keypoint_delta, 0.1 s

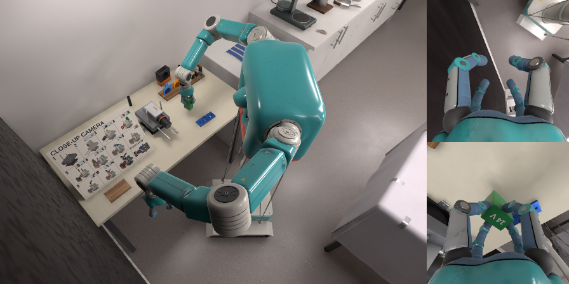R -98 1152 1072, 7 99 10, 81 0 -59, 39, tips 0 -26 122, 19 0 122, 0 26 122, -20 0 122. L -156 931 350, 0 100 0, 28 0 96, 53, tips 0 33 123, 33 0 123, 0 -33 123, -33 0 123. Base. Camera 2064, 4 83 56, 100 -4 0

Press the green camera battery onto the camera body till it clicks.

R500445499512501492488501509t500534478i458500460m500456465r544500458 L500500500499500495501500504t500500500i500500500m500500500r500500500
